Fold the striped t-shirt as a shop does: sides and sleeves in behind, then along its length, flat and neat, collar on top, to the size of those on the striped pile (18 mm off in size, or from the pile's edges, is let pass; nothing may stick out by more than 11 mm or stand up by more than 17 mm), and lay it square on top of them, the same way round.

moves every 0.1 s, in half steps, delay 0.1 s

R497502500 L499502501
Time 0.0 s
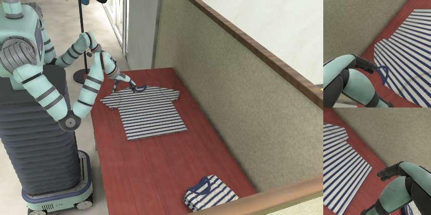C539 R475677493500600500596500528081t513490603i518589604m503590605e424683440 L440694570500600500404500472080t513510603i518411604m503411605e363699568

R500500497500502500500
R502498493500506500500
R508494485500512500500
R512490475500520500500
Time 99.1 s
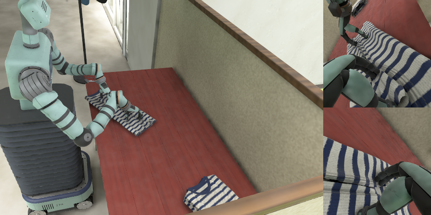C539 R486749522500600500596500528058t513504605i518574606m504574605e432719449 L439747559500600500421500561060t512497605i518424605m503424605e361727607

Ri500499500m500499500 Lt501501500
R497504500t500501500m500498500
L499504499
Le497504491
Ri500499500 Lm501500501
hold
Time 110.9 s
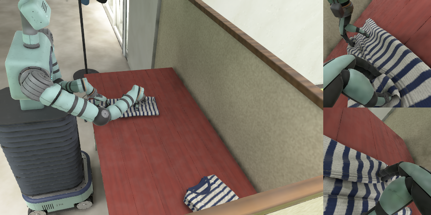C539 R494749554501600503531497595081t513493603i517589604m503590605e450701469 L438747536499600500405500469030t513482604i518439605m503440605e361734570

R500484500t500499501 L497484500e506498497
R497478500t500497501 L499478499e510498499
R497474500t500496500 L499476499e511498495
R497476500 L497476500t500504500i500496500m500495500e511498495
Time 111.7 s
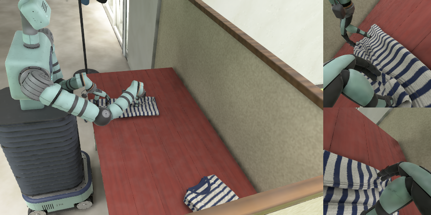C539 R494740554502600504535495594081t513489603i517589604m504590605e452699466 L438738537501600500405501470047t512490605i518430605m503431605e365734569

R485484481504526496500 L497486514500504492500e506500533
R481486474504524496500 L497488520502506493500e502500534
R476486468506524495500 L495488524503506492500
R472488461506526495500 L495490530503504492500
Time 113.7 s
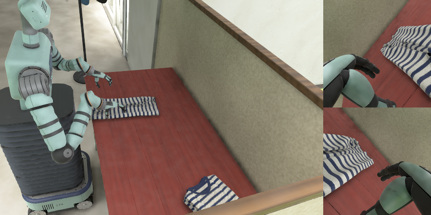C539 R462729508524596512588474540081t513489603i517589604m504590605e416720425 L435729573525597504404526485059t512496604i518425605m503424605e352723614

L499502499499500499500
Le501496507
Re506496497
hold
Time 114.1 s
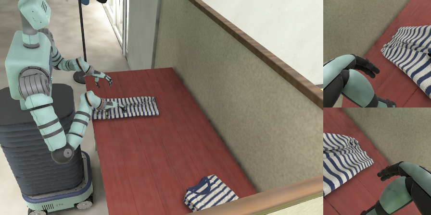C539 R462730508524596511588474540081t513489603i517589604m504590605e416720425 L435729573526596504405526485059t512496604i518425605m503424605e352723615

hold
hold
hold
B497500500
B487500500
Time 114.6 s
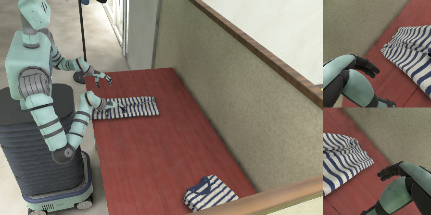C539 R462730508524597511588474540081t513489603i517589604m504590605e417719425 L435729573526597504405526485059t512496604i518425605m503424605e352723615

B473500500
R489498497 L489496497501500499500 B459500500
B450500500
B447500500
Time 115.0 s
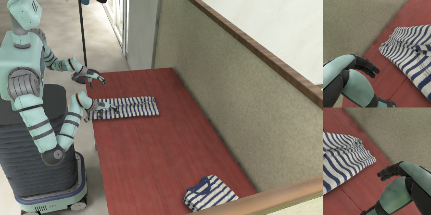C539 R449730504524597511588474540081t513489603i517589604m504590605e406719421 L422729569526597504405526485059t512496604i518425605m503424605e341723612

B449500501
B456500501
L504504502 B468500500
B484500500
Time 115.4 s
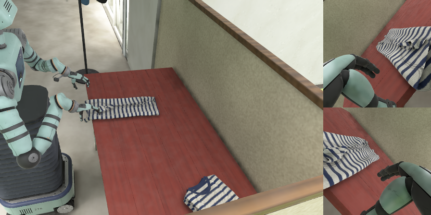C539 R428729498524596511588473540081t513489603i517589604m504590605e385719415 L400729563526596504405527485059t512496604i518425605m503424605e320723606

hold
hold
hold
hold
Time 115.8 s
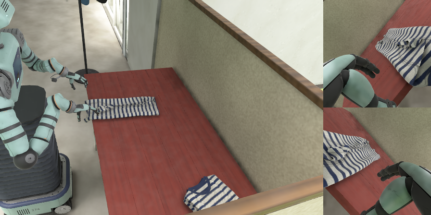C539 R427730497523597511588474540081t513489603i517589604m504590605e381719414 L400730562526597504405526485059t512496604i518425605m503424605e316723605

hold
hold
hold
hold
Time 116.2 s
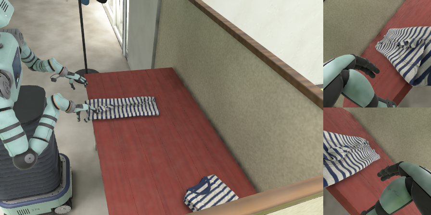C539 R426730497524596511588474540081t513489603i517589604m504590605e381719414 L399729562526596504405526485059t512496604i518425605m503424605e316723605

hold
hold
hold
hold
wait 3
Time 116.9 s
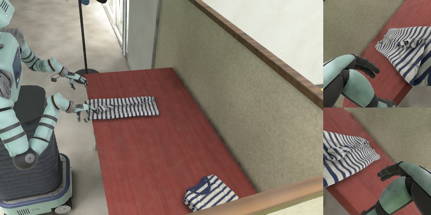C539 R426730497524596511588474540081t513489603i517589604m504590605e381719414 L399729562526597504405526485059t512496604i518425605m503424605e316723605

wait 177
Le497504494
Le481524460
Le466542420
Le462544398
Le467536391
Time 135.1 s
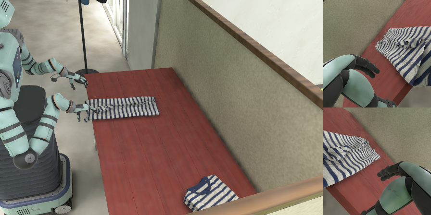C539 R426730497524597511588474540081t513489603i517589604m504590605e381719414 L399729562526597504405526485059t512496604i518425605m503424605e312728596

Le473528386
Le478518383
Le485508382
Le493500381
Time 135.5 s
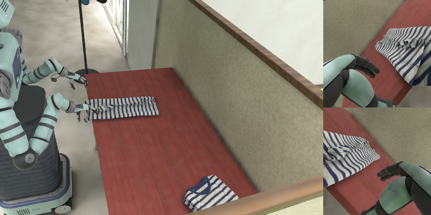C539 R426730497524596511588474540081t513489603i517589604m504590605e381719414 L399729562526597504405526485059t512496604i518425605m503424605e306734571

Rt500504501i500496501m500496500 Lt500505500i500496500m500496500e497494409
R497502500501500499500 L497502500500500497500t500510500i500490500m500490500
R494506500504500496500i500497501 L497506503500500494500e481500518
R490508498506500492500 L496508504500500489500i500495500m500495500e469500540
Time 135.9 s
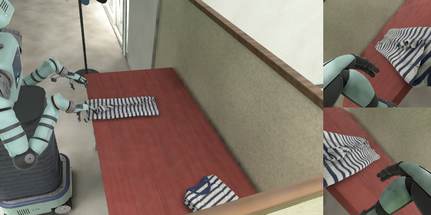C539 R426730497524596512588473540081t513492604i517586605m504587605e381719414 L399729562526596504405527485069t512501605i518420605m503420605e304734553

R487510495510500488500 L494510505499500484500e457496551
R486514494513500485500 L491514505496500481500e448490565
R485516495515500483500 L491518505495500477500e443486562
R483518497515500481500 L493520507495502474500e442482541
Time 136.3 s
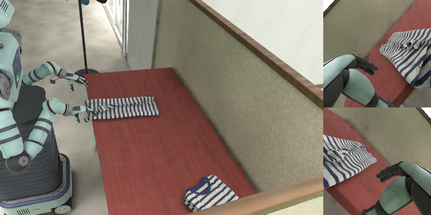C539 R424732496532593519585463538080t513493604i517585605m504586605e375718409 L398731563537593503408537485079t512506604i518415605m503415605e296733564

R483520497516500479500 L493520507498502474500e446480521
R484520498518500481500 L493518504498500474500
R486520497518500481500 L494520503495500474500
R487520498516500479500 L496522504495502474500
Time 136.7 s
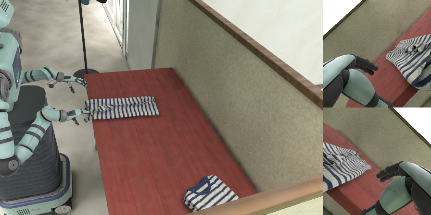C539 R421735496545584530578447532080t513493604i517585605m504586605e366718403 L397735564554584501417553484079t512506604i518415605m503415605e284729569

R489520500516500479500 L496522504497502473500
R490522501518500481500 L497522503497500473500
R493524501518500481500e469506505 L496522501497500473500
R496522501515500481500 L497524500497502476500
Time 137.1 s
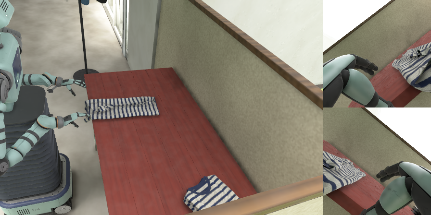C539 R419739496557572540569432524080t513493604i517585605m504586605e356720402 L397739565569572498429568483079t512506604i518415605m503415605e277726566

R496522501513498479500 L500524500498504474500
R496524504512494478500 L500524500501506475500
R498524507512492478500 L500524500502508476500
R497526508511492479500 L503524500502508476500
